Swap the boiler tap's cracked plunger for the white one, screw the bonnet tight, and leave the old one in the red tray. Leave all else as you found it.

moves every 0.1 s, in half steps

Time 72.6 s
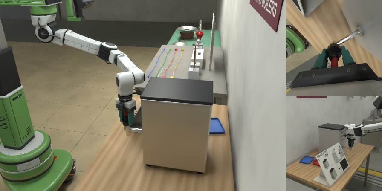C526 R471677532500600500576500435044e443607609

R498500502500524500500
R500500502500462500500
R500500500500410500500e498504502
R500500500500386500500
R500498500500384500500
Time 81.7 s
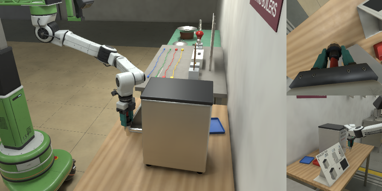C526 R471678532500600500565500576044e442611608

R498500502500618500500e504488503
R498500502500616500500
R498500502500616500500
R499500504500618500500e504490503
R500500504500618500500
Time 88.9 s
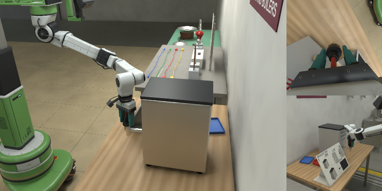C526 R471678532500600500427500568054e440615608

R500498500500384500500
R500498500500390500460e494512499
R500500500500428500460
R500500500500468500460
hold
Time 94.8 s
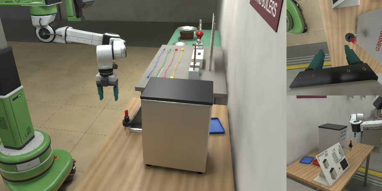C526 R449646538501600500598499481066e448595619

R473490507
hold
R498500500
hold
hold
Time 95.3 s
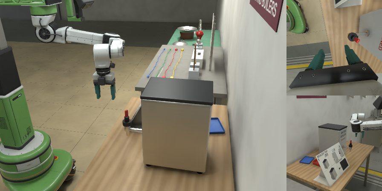C526 R446645538500600500598500481066e448595620

hold
hold
hold
hold
hold
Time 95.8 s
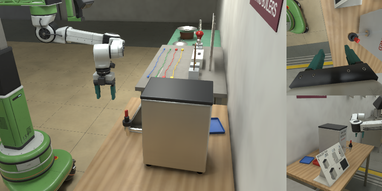C526 R446645538500600500598500481066e448595620

done
